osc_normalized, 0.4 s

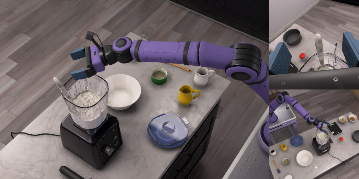R 953 412 560, 68 69 -25, 71 -70 -2, 94. Camera 209 1045 1574, 38 -51 -77, -81 -59 -1

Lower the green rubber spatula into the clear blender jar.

[-0.109, -0.098, 0.205, -0.077, 0.032, 0.063, -0.99]
